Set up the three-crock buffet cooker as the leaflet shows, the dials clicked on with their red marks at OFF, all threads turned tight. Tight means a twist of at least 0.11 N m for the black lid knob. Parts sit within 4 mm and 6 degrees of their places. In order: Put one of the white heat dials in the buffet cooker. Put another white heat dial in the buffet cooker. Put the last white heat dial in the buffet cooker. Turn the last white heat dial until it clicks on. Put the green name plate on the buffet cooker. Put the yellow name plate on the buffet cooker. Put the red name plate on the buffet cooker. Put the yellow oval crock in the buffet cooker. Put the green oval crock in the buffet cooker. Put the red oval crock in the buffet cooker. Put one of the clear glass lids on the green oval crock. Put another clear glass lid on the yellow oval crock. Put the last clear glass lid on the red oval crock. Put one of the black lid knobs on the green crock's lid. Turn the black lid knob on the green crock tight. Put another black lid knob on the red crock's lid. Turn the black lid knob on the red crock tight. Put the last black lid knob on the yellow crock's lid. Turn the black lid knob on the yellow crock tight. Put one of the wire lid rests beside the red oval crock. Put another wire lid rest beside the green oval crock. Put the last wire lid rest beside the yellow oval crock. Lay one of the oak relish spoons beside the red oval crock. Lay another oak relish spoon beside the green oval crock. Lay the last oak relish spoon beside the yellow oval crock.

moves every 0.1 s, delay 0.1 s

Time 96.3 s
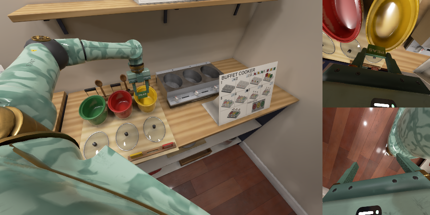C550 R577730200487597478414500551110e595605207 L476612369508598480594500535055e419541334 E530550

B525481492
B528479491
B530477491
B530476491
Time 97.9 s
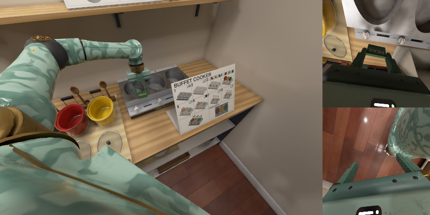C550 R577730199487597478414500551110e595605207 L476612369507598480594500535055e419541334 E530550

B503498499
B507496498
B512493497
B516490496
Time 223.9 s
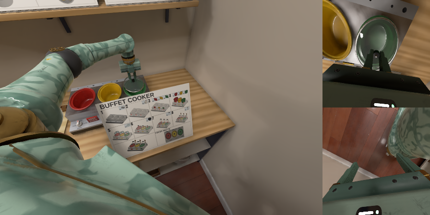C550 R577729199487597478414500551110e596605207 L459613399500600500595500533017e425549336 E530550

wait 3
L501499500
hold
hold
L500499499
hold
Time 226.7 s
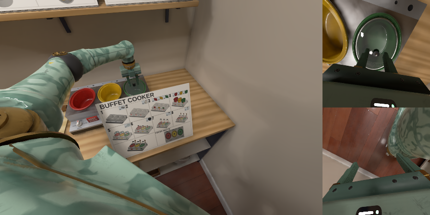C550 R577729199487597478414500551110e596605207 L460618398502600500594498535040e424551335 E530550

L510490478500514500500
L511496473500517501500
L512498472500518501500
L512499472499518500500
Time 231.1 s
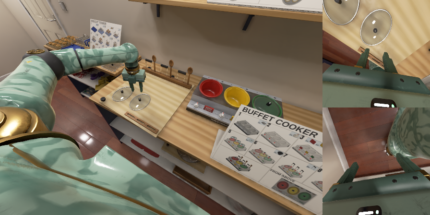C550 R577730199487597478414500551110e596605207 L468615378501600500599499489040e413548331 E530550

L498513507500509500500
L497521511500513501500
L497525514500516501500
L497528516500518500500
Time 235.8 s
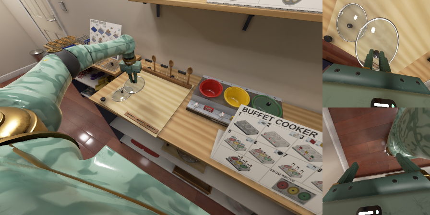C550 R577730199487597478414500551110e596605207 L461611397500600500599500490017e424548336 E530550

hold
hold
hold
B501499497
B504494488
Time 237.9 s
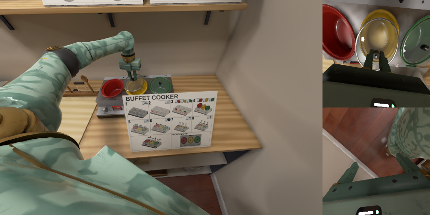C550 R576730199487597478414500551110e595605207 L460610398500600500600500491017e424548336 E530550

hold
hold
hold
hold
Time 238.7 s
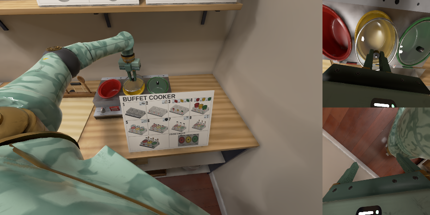C550 R577729199487597478414500551110e596605207 L460612399501600499600499498017e425549336 E530550

L496505504501492501500
L497503502500495500500
hold
hold
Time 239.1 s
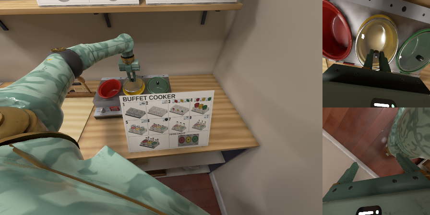C550 R577730199487597478414500551110e596605207 L458614400500600500600500509017e426550336 E530550

hold
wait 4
L501499500
hold
hold
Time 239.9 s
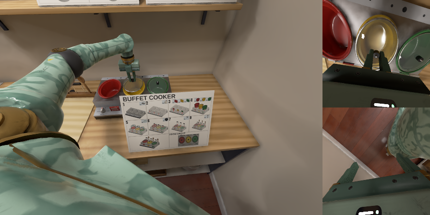C550 R577730199487597478414500551110e596605207 L458614401500600500600500508017e427550336 E530550

L500499499
hold
L500500499
L500507500
L500515500500500499500
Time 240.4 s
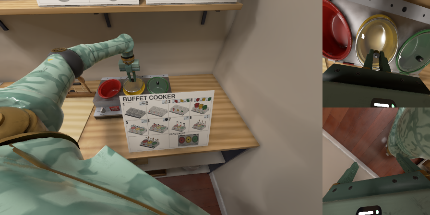C550 R577730199487597478414500551110e596605207 L458614400500600500600500508017e427550336 E530550

L500515500
L500511499501500499500
L500507499
L499505499500499500500
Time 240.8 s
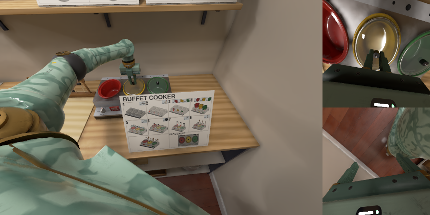C550 R577730199487597478414500551110e596605207 L458621400501600500600499508017e427553336 E530550

L500503500500498500500
L500502500500497500500
L500501500500497500500
hold
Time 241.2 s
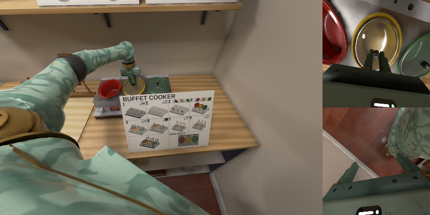C550 R577730200487597478414500551110e595605207 L459622401502600500599498511017e428553336 E530550

hold
L499501500500500500523
hold
hold
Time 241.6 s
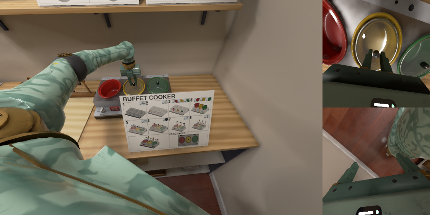C550 R577730199487597478414500551110e595605207 L458622401502600500599498512040e428553336 E530550

hold
L500494499
L500485499
L496478498500503500500
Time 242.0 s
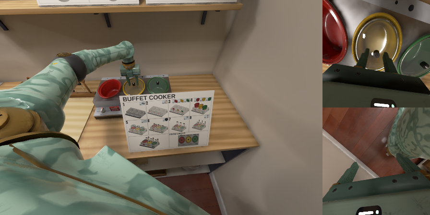C550 R577730199487597478414500551110e596605207 L458619400502600500599498512040e427552336 E530550

L490475496500508500500
L487478495500510500500
L488484495499509500500
L492490496499507500500
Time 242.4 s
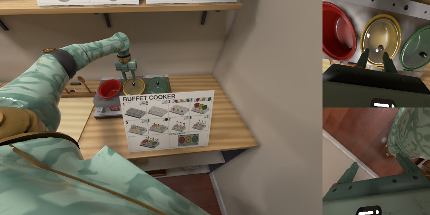C550 R577730200487597478414500551110e596605207 L454611399501600500600499499040e421548334 E530550

L496495498
hold
hold
B499502503
B496508513
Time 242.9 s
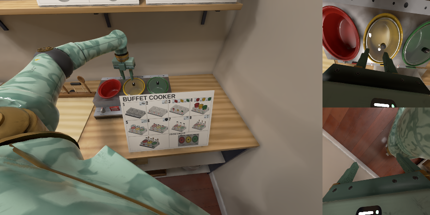C550 R577730199487597478414500551110e595605208 L453609398501600500600499496040e419548334 E530550

B492516526
B487524538
B483530547
B482533553
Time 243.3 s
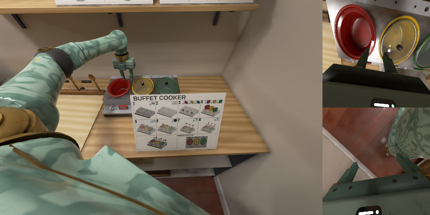C550 R577730199487597478414500551110e594605209 L452609398501600500600499496040e415548332 E530550

B481534557
B481533555
B484529547
B487524537
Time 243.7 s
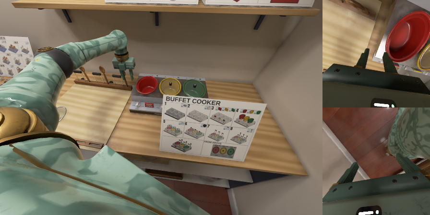C550 R577729199487597478414500551110e595605209 L453610398502600500600498496040e417548333 E530550

B491517526
B496508513
B498507510
B498513519
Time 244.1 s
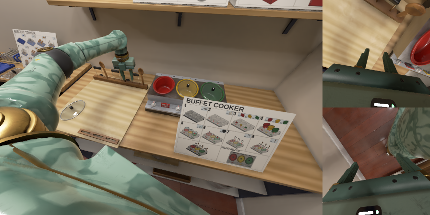C550 R577729199487597478414500551110e595605208 L453609398502600500600498496040e419548334 E530550

B496523532
B494532545
B493538553
B492540557
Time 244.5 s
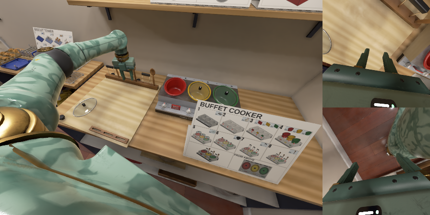C550 R577729199487597478414500551110e594605210 L453609398501600500600499496040e415548333 E530550

B492539555
B493536551
B494529541
B496520529
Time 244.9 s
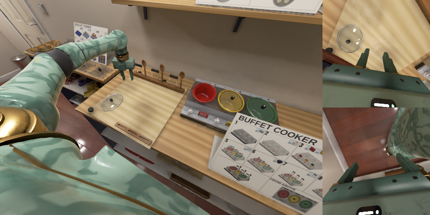C550 R577729199487597478414500551110e595605209 L453610398502600500600498496040e418548333 E530550

B499510514
hold
hold
hold
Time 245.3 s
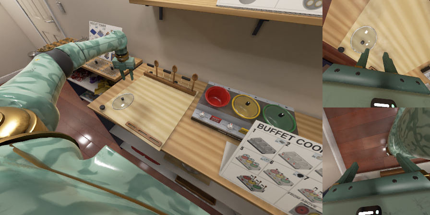C550 R577730199487597478414500551110e595605207 L453609398502600500600498496040e419548334 E530550

hold
hold
hold
L495507497500504500500
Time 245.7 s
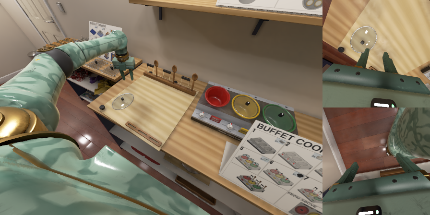C550 R577730199487597478414500551110e596605207 L453609398501600500600499496040e420548334 E530550

L488517495500509500500
L482526493500513500500
L479531491500516501500
L477534490500518501500
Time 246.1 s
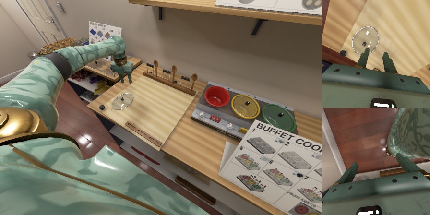C550 R577730199487597478414500551110e596605207 L447618396501600499598499482040e415552331 E530550

L476535490500519501500
L479531491500516500500
L483525493500513500500
L489516495500509500500
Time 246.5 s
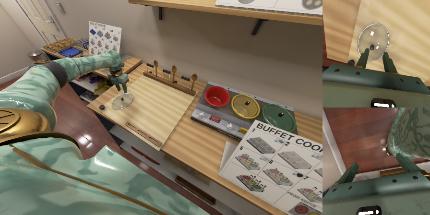C550 R577729199487597478414500551110e596605207 L438632392500600499591500458040e411557328 E530550

L493510496500506500500
L496505498
hold
hold
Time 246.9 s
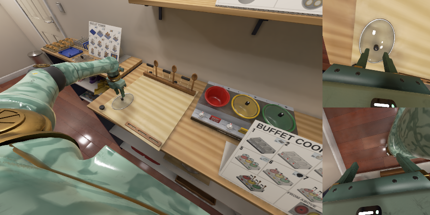C550 R577730199487597478414500551110e596605207 L435636391500600500587500451040e411558327 E530550

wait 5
L499499500
hold
hold
hold
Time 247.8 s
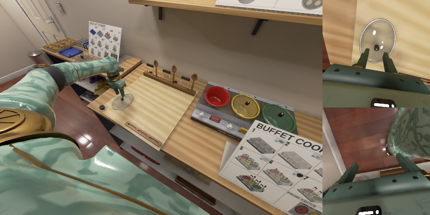C550 R577730199487597478414500551110e596605207 L435636391500600500587500451040e411558327 E530550

L500506500501503500500
L500512500501505499500
L500518500500504499500
L500521500500503499500
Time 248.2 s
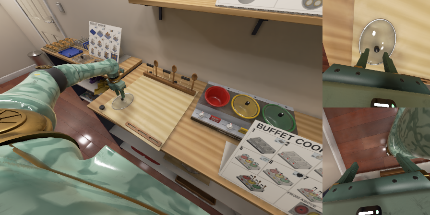C550 R577730200487597478414500551110e596605207 L435641392501600500585499447040e412560328 E530550

L500518500500502500500
L500512499
L500505499
hold
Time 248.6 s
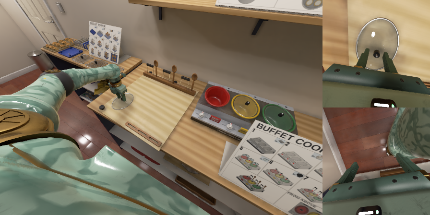C550 R577730199487597478414500551110e596605207 L435647392501600500584499445040e414563328 E530550

L500500500
hold
hold
L500499500500500500460
hold
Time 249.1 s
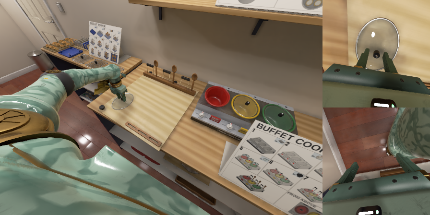C550 R577730199487597478414500551110e596605207 L435647392501600500584499445022e415563328 E530550

hold
hold
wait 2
L500490498500499500500
L500479496500497500500
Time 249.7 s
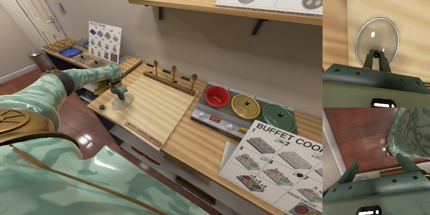C550 R577730199487597478414500551110e596605207 L435646391501600500584499445017e414562328 E530550

L499469493500494500500
L500463489500491500500
L500459487500488500500
L500458487500488500500
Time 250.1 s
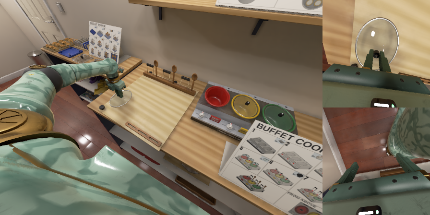C550 R577730199487597478414500551110e596605207 L435633388501600501589500455017e405554324 E530550

L499459487499488500500
L500461487499489500500
L500467489500491500500
L500476492500493500500
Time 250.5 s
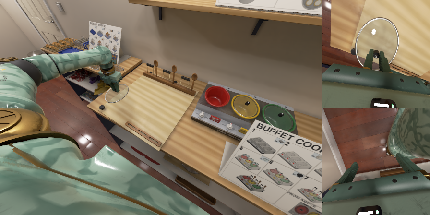C550 R577730199487597478414500551110e596605207 L435616382500600501595500470017e398548320 E530550

L500486496
L500494499499498499500
hold
L500499500500500500500
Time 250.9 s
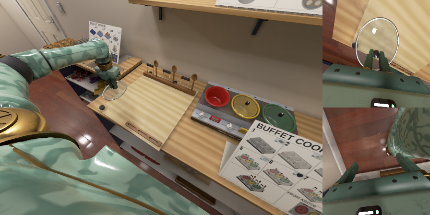C550 R577730199487597478414500551110e596605207 L435611381501600500597499475017e397546319 E530550

hold
B501498493
B502493481
B503488468
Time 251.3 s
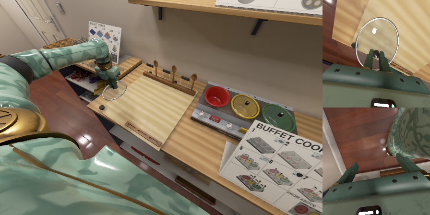C550 R577729199487597478414500551110e597605206 L435611381501600500597499475017e399546320 E530550

B504484456
B505480445
B506477437
B506474429
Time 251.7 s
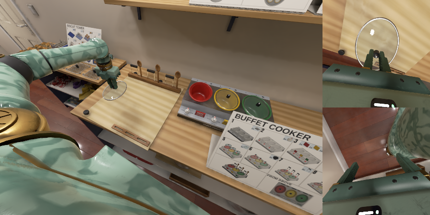C550 R577729199487597478414500551110e597605204 L435611381501600500597499475017e401546322 E530550

B506473425
B506473425
B506473426
B506474430
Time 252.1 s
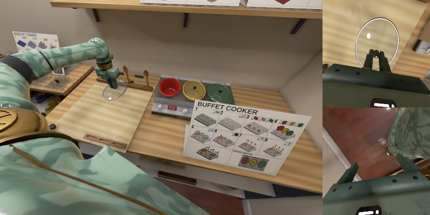C550 R577730199487597478414500551110e596605204 L434611381501600500597500475017e401546322 E530550

B506476435
B505479444
B504483455
B503488467
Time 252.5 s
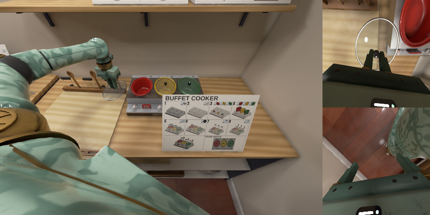C550 R576730199487597478414500551110e596605206 L434611381500600500597500475017e399546321 E530550

B502494481
hold
hold
hold
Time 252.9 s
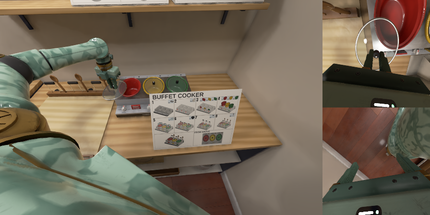C550 R577730199487597478414500551110e596605207 L434611381501600500597500475017e397546319 E530550

L501499499
hold
hold
hold
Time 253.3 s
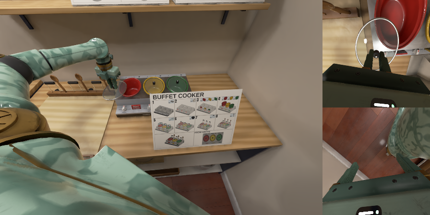C550 R577730199487597478414500551110e595605207 L435611381501600500597499475017e397546319 E530550

L507500508500496500500
L516501518500491500500
L525503527500487501500
L528503532501485501500
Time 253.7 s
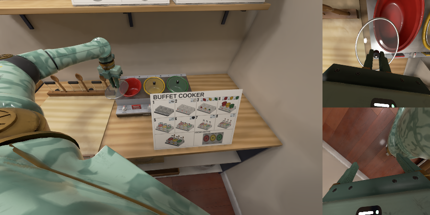C550 R577730200487597478414500551110e596605207 L439612386501600500599499484017e405549326 E530550

L527503531501486500500
L523502526501488500500
L516501518501491501500
L510500512501494501500
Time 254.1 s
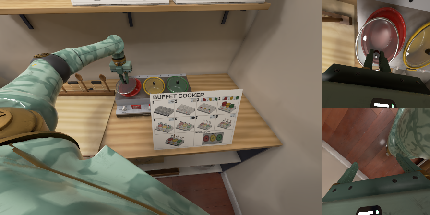C550 R577730199487597478414500551110e596605207 L450614398500600499600500503017e421552334 E530550

L505499506501497500500
hold
hold
hold
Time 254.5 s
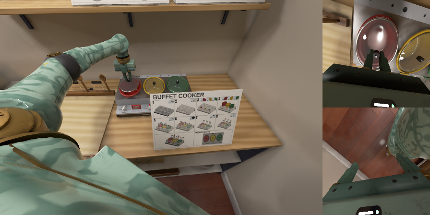C550 R577730199487597478414500551110e596605207 L452614401500600500600500507017e423552335 E530550

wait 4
L501499499
hold
L500499500
hold
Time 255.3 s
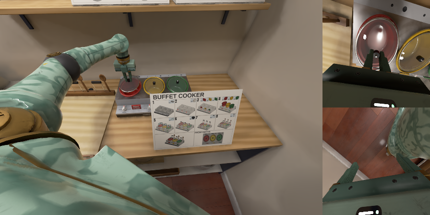C550 R577730199487597478414500551110e596605207 L452614401500600500600500507017e423552335 E530550

L500500500
L501507499500500499500
L501514499500500498500
L500515500
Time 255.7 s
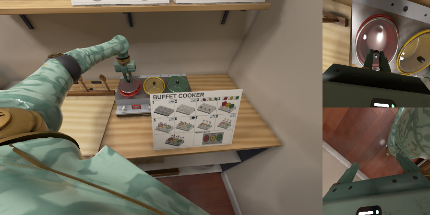C550 R577730199487597478414500551110e596605207 L452617401501600500600499507017e423554334 E530550

L500511500
L500508499
L500505500
L500503500500498500500
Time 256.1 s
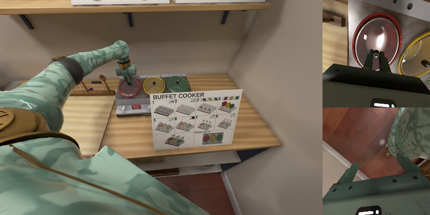C550 R577730199487597478414500551110e596605207 L452622401502600500600498507017e424556334 E530550

L500502500500497500500
L500501499
L500501499500499500500
L500501500500499500500
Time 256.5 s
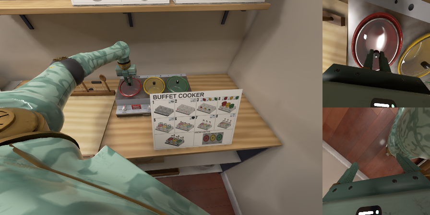C550 R577730200487597478414500551110e596605207 L452622401502600500599498510017e425556335 E530550

hold
L500501500500499500535
hold
hold
L499500499
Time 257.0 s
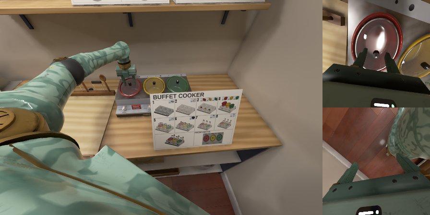C550 R577730199487597478414500551110e596605207 L452622401502600500599498511052e425556334 E530550

L499498499
L499489500
L499478500500501500500
L493469497500506500500
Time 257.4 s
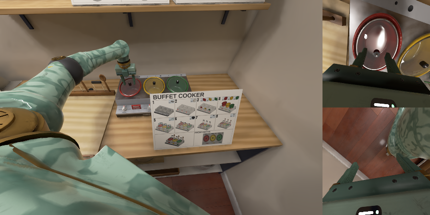C550 R577730199487597478414500551110e596605207 L452618401502600500599498510052e423554334 E530550

L487465494500511500500
L485469495500512500500
L489478496499509500500
L494488498499505500500
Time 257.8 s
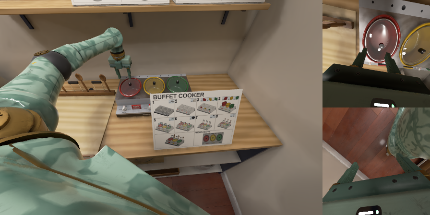C550 R577730200487597478414500551110e596605207 L447605399502600500600498495052e417549333 E530550

L498496499
hold
hold
B499501503
B494504512
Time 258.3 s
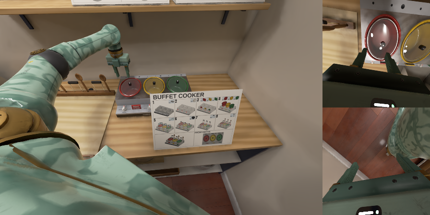C550 R577730199487597478414500551110e595605207 L446604399502600500600498494052e416549332 E530550

B488509525
L497499498 B482515538
B476519550
B472521559
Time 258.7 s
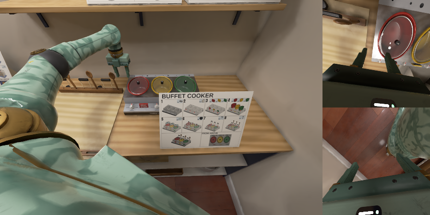C550 R577730199487597478414500551110e594605209 L446604399501600500600499494052e412549330 E530550

B468524568
B465526572
B463527576
B464526575
